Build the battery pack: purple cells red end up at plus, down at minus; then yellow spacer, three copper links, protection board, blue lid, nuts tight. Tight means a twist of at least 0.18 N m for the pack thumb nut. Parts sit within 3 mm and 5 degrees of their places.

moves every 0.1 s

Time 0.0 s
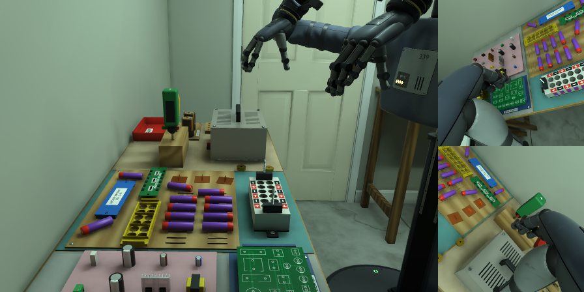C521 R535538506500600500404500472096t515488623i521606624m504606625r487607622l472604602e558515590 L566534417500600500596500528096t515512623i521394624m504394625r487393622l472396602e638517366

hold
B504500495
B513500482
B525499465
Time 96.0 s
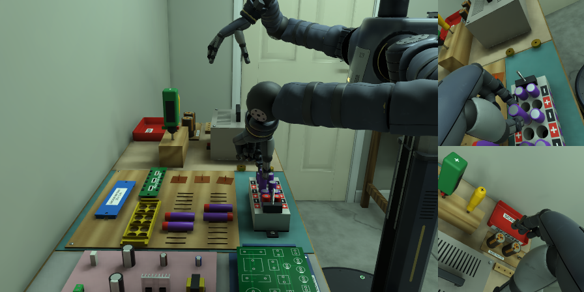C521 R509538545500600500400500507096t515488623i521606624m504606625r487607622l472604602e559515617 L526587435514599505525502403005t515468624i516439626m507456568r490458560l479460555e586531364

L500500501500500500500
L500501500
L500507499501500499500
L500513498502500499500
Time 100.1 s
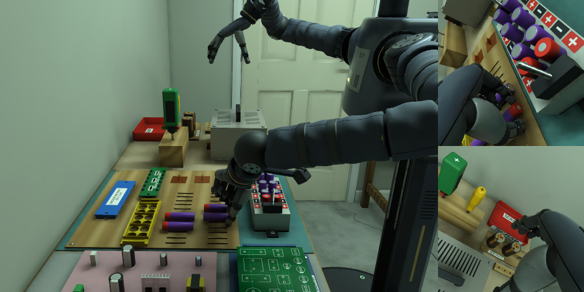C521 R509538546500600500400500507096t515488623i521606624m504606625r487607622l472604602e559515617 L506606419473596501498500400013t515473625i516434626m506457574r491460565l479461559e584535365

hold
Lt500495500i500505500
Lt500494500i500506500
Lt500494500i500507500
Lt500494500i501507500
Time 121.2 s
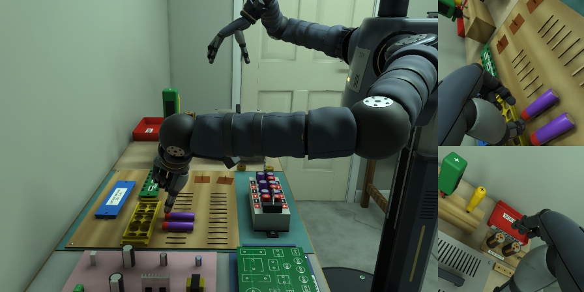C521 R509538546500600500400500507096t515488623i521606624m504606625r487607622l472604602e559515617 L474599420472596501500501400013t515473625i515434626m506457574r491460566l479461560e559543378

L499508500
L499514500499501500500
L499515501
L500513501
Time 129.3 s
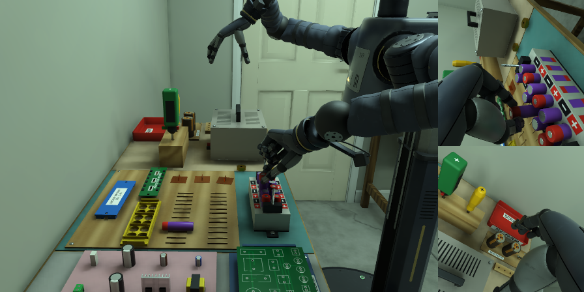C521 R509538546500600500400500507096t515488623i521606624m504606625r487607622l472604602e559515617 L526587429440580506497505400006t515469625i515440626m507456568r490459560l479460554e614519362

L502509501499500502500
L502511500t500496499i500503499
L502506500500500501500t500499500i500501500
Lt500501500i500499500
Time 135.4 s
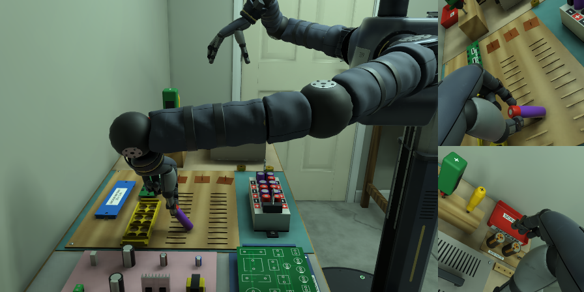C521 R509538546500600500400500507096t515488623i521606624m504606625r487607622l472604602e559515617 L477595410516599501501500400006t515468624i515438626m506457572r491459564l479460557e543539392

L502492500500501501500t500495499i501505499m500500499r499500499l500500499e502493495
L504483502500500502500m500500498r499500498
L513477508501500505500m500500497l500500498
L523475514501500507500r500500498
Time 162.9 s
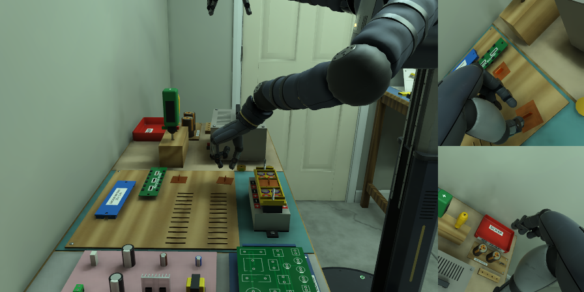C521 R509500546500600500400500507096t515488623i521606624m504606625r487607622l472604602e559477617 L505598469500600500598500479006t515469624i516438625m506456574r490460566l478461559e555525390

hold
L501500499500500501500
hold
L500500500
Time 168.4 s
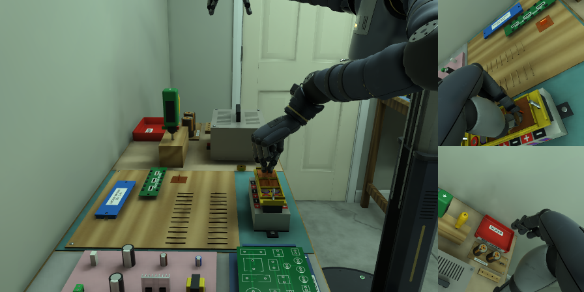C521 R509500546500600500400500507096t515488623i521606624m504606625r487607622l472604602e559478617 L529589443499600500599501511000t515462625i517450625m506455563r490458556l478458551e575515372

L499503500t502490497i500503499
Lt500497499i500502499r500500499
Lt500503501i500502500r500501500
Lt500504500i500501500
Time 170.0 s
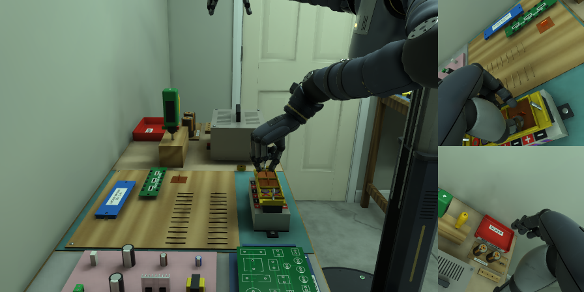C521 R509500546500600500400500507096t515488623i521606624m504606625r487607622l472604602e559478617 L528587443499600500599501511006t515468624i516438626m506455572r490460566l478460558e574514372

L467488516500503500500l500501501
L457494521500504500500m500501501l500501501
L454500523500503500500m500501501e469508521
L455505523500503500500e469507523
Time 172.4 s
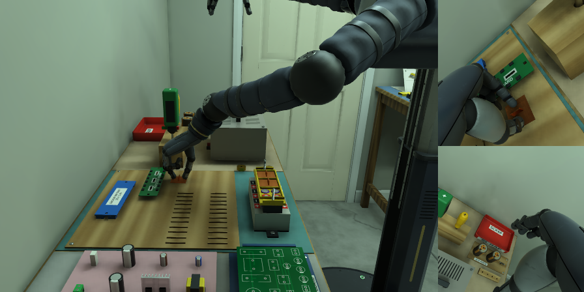C521 R509500546500600500400500507096t515488623i521606624m504606625r487607622l472604602e559478617 L473606470500600500600500494007t515469624i516438626m506457574r490460566l478461560e543529407

hold
Li499500500
Lt500496500i500505500
Lt500495500
Lt500495500i501506500
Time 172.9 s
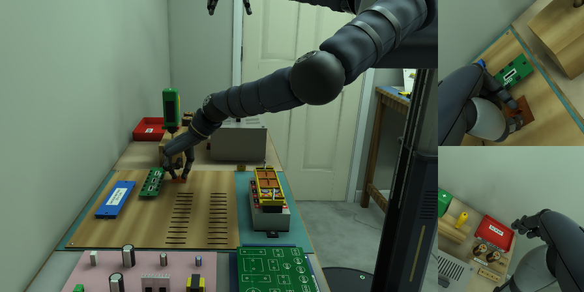C521 R509500546500600500400500507096t515488623i521606624m504606625r487607622l472604602e559478617 L473606470500600500600500494001t515465624i516441626m506457574r490460566l478461560e543529407

Lt500495500i501507500
Lt500496500i501506500
Lt500496500i501507499
L500499500t500495500
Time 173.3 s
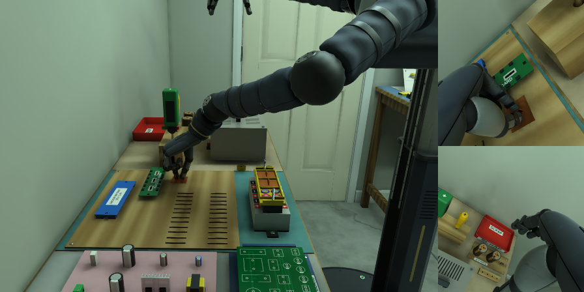C521 R509500546500600500400500507096t515488623i521606624m504606625r487607622l472604602e559478617 L473606470500600500600500494000t515461625i517447626m506457574r490460566l478461560e543529407

L500493500t500498499i500505498
L502485498t500494497i501508497m500500499r500500499l500500499e498490493
L511474490500499500500t501490496i502512496m500500497r500500497l501500497
L522467480500497500500t501488496i502513496
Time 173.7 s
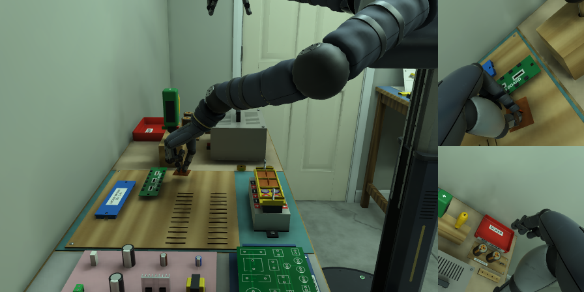C521 R508501546500600500400500507096t515488623i521606624m504606625r487607622l472604602e559478617 L476598467500600500600500495000t515461624i517448626m506457572r490460564l479461558e544525403

L531469472m500500497r500500497l501499497
L535473469500498500500t502488496m500500497r500500497l501499497
L537479467500498500500m500500497e527482462
L538483466500498499500m500500497r500500497l500500498e529480464
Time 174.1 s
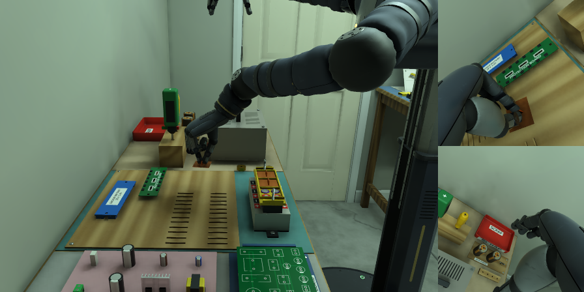C521 R509500545500600500400500506096t515488623i521606624m504606625r487607622l472604602e559478617 L492587454499600500600501499000t515461624i517449626m506456569r490460561l479460555e554519387

L538486466500497499500m500500497r500500497l500500498
L539488466
L540491465500498500500i502511496m500500497r500499497l500499498
L540494465500498500500
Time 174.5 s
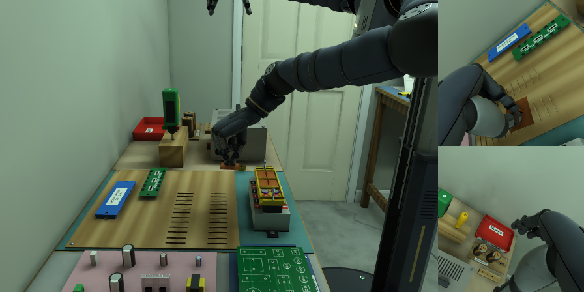C521 R509500546500600500400500507096t515488623i521606624m504606625r487607622l472604602e559478617 L509582439499600500600501502000t515461624i517449626m506456565r490460558l479460552e570511373

L540498465500497499500
L539502466m500499498r500499499l500499499
L535507469500498500500
L529510474500498500500
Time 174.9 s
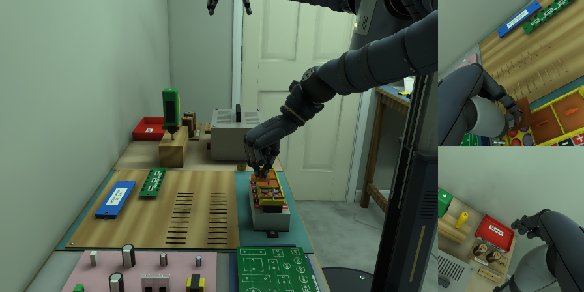C521 R509500546500600500400500507096t515488623i521606624m504606625r487607622l472604602e559478617 L524584425499600500600501506000t515461624i517449626m506455563r490459557l478458551e587501364

L520510482r499499499
L512508490
L505504495
hold
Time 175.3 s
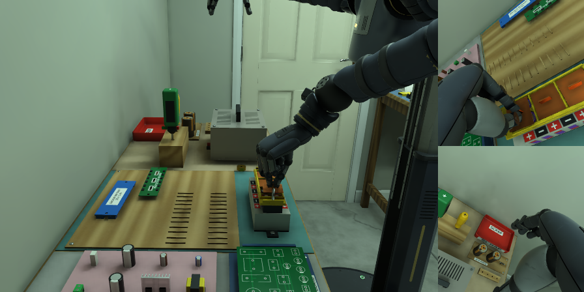C521 R509500546500600500400500507096t515488623i521606624m504606625r487607622l472604602e559478617 L529587421499600500600501506000t515461624i517449626m506455563r490458556l478458551e592498363

hold
hold
L498500500500497501500
L497500500501495502500
L498501500501496502500
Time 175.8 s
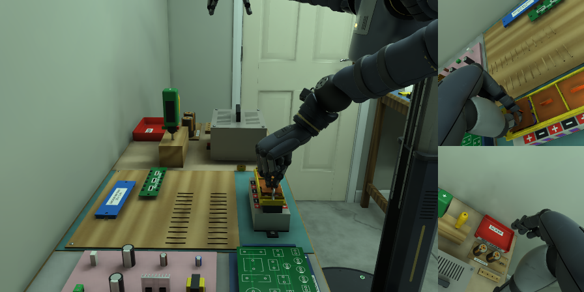C521 R509500546500600500400500507096t515488623i521606624m504606625r487607622l472604602e559478617 L528587421498600501599502510000t515461624i517449626m506455563r490458556l478458551e592499363

L500502500
L500504500
L500504500
L500504500
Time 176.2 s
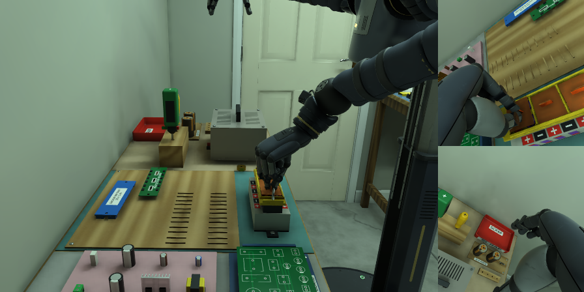C521 R509500546500600500400500507096t515488623i521606624m504606625r487607622l472604602e559478617 L528588421497600501599503512000t515461624i517449626m506455563r490458556l478458551e591500363

L500504500
L500504500
L501503500t502491497i501508497r500499500
Lt501497499i501503499
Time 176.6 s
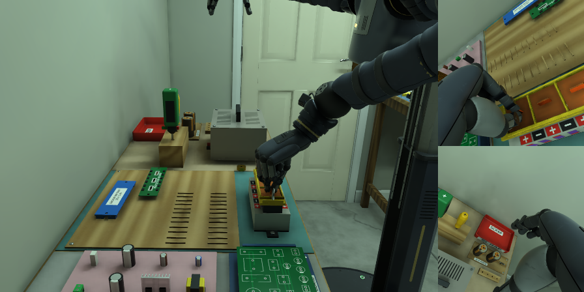C521 R509500546500600500400500507096t515488623i521606624m504606625r487607622l472604602e559478617 L528590421497600501599503512000t515461624i517449626m506455563r490458556l478458551e591500364

Lt500501500i500499500r500501500
Lt500503500i500498500r500501500
Lt500504500i499497500
Lt500505500i499496500
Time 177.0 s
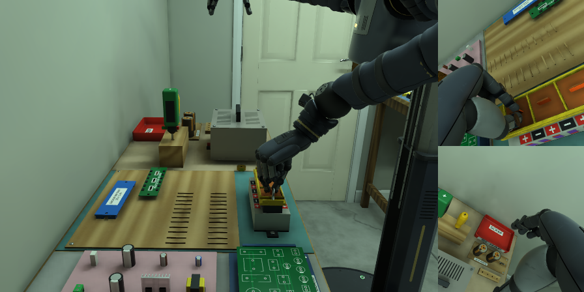C521 R509500546500600500400500507096t515488623i521606624m504606625r487607622l472604602e559478617 L528590421497600501599503512000t515462624i517447626m506455563r490458556l478458551e591500364

Lt500508500i499492500m500499503r500501504l500501501
Lt500508500m500501505l501502505
Lt500507500i499495500m500501508r500501507l500501504
Ll500501503
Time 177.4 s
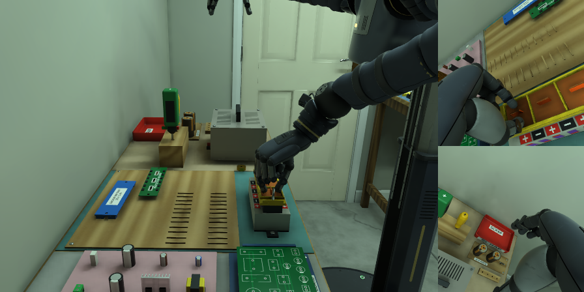C521 R509500546500600500400500507096t515488623i521606624m504606625r487607622l472604602e559478617 L528590421497600501599503512008t515470624i516439626m506456568r490460561l478460555e591500364

Lm500499504r500500504l500500502
Lt500499500i500502499m500500504r500500503l501501504
L500498500t501493499i501506498m500500502r500500501l501500503
L500491500t501489498i502510497m500501498r500499498l501500499
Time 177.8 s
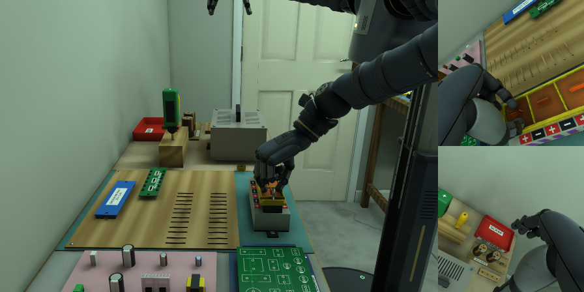C521 R509500546500600500400500507096t515488623i521606624m504606625r487607622l472604602e559478617 L528589421497600501599503512007t515470624i516441625m506456573r490460565l479461558e591500364

L500484500t501489497i502510497r500500497
L500480500m500500497r500500497
L500479501t499506502i498493502m500500503r500500503l500501503
L500486500t500503501i499496501m500500503r500500502l500500502
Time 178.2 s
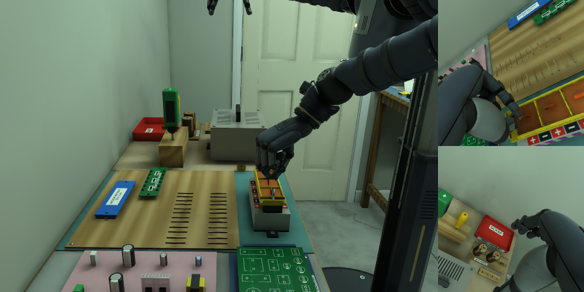C521 R509500546500600500400500507096t515488623i521606624m504606625r487607622l472604602e559478617 L528581421497600501599503512000t516462622i517448623m506457571r490460563l479461557e593496363

L500495500t499505503i498491503r500500502l500500502
Lm500500501r500500501l500500501
hold
Lt500501500
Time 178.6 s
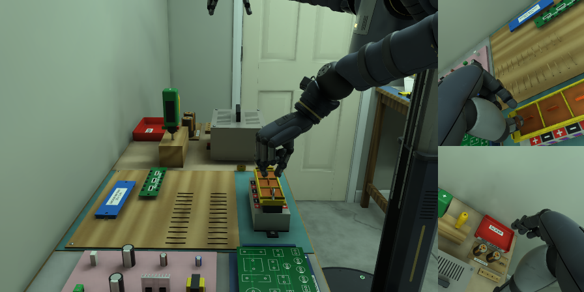C521 R509500546500600500400500507096t515488623i521606624m504606625r487607622l472604602e559478617 L528580421497600501599503512004t515467625i515439626m506457574r490460566l479461559e594496363

Lt500505501i499493501
Lt500518502i499483502
Lt500529501i498471501
Lt500538498i499470499
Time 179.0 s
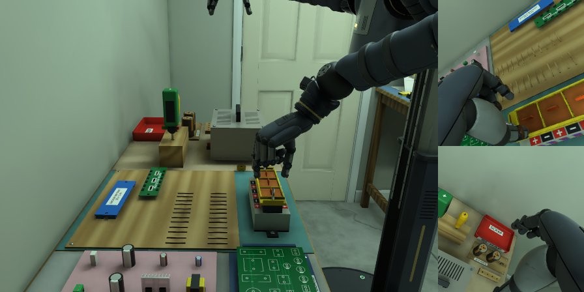C521 R509500546500600500400500507096t515488623i521606624m504606625r487607622l472604602e559478617 L528580421497600501599503512036t515488627i514417628m507457574r490460566l479461559e594496363

Lt500529497i500477498
Li502483497
Lt500507498i501490497
Li501494498
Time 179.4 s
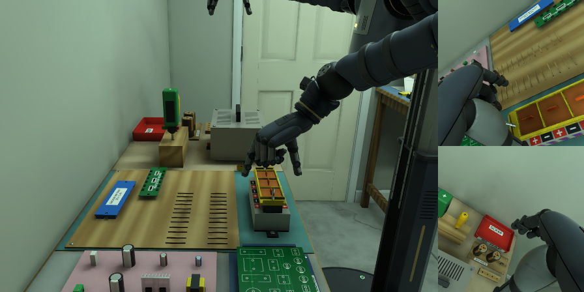C521 R509500546500600500400500507096t515488623i521606624m504606625r487607622l472604602e559478617 L528580421497600501599503512070t515512623i515396624m506457574r490460566l479461559e594496363

hold
Lt500494501i500505501
L492500505501500500500t500488501i500516500
L482501511501501500500t500486501i500517497
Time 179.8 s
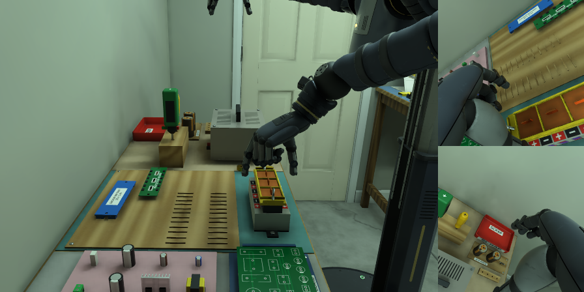C521 R509500546500600500400500507096t515488623i521606624m504606625r487607622l472604602e559478617 L526580422497600502599503511058t515504624i515406625m506457574r490460566l479461559e593497363

L469503518502502500500t500488498i500514492
L459505524502502499500t500489492e463521512
L454505528502502499500t500490488i500504492
L453504528502502500500t500497494i500504493
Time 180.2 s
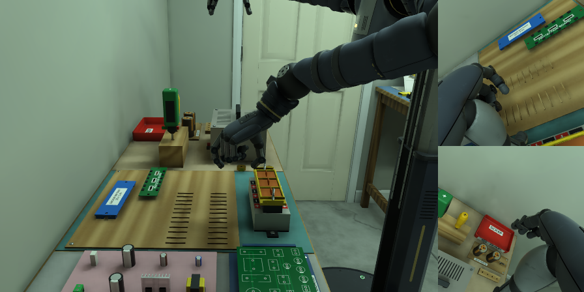C521 R509500546500600500400500507096t515488623i521606624m504606625r487607622l472604602e559478617 L511582431498600504600502509039t515490618i515416616m506457574r490460566l479461559e578505368

L455505528503502500500t500497493i500503495
L455505528503502500500t500497497i500503499
L455507528502502500500t500499497i500500499
L454508528502502501500t500500498e465513528
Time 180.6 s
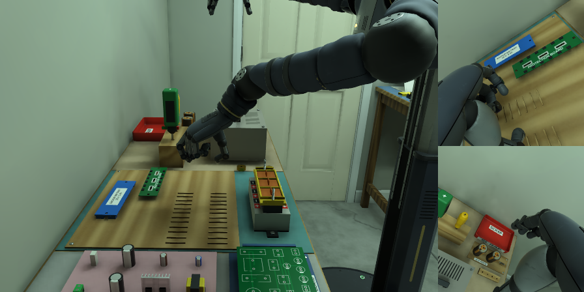C521 R509500546500600500400500507096t515488623i521606624m504606625r487607622l472604602e559478617 L489585445499600509600500505034t515487612i515420611m506457574r490460566l479461559e562514378

L454510527503502501500i500499499e466510530
L454511527503502500500t500500499
L456514527502502500500
L457516526502502500500
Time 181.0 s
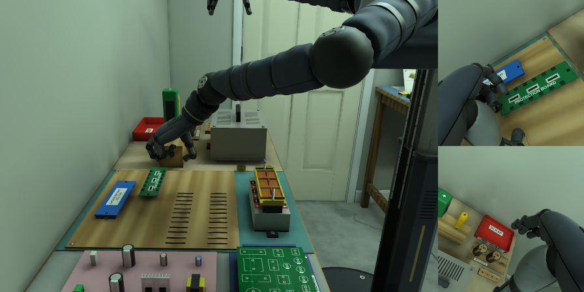C521 R509500546500600500400500507096t515488623i521606624m504606625r487607622l472604602e559478617 L469591457500599512600500502034t515487610i515419611m506457574r490460566l479461559e548518393

L463521522502502500500
L470523517502502501500
L482521510502501501500
L492516504
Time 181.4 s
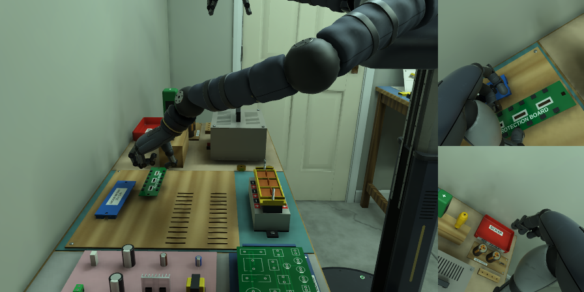C521 R508500546500600500400500507096t515488623i521606624m504606625r487607622l472604602e559478617 L458599464501599516600499500034t515487610i515419611m506457574r490460566l479461559e541524407

L499510500
L500504499500501500500
hold
hold
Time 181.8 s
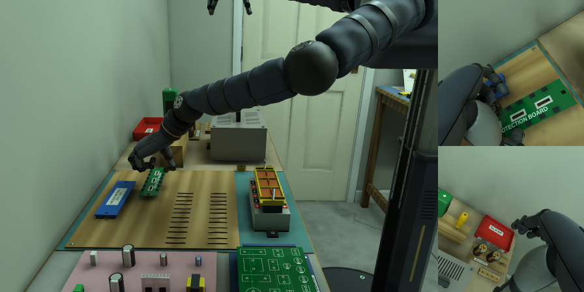C521 R509500546500600500400500507096t515488623i521606624m504606625r487607622l472604602e559478617 L457601464501599516600499499034t515487610i515419611m506457574r490460566l479461559e540525408

L501507500
L501514500500499501500e500504505
L501516500
L500513499
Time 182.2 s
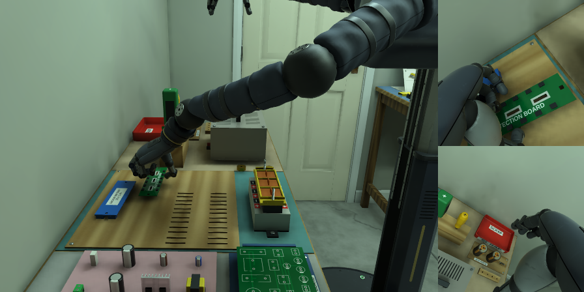C521 R509500546500600500400500507096t515488623i521606624m504606625r487607622l472604602e559477617 L458606464500599516600500500034t515487610i515419611m506457574r490460566l479461559e540526410

L500510500
L500506501
hold
L500500499
Lt501496496i501504497
